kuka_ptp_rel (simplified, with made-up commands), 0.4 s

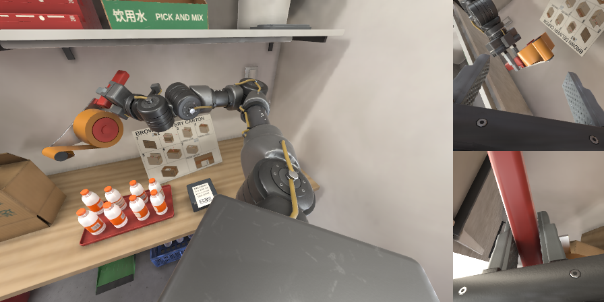R joints 108 73 -96 132 -19 -64 -16, 598 -392 503, 99 -11 8, 1 -55 -84, 22. L joints 85 16 -48 70 -69 36 98, 577 -34 464, -23 -95 -22, 76 -3 -65, 84. Torso joints 752. Base. Head -68 38. Camera 83 -82 660, 29 -73 -61, -93 -37 0

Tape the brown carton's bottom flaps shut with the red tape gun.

R: PTP_REL {A1 -0.06, A2 -0.01, A3 0.01, A4 0.07, A5 0.07, A6 -0.10, A7 -0.02}
R: GRIP(0.0)
L: PTP_REL {A1 0.06, A2 -0.01, A3 0.02, A4 0.02, A5 -0.03, A6 -0.02, A7 0.05}
SET_base({forward 0.1, left 0.0, turn_left 13.80})
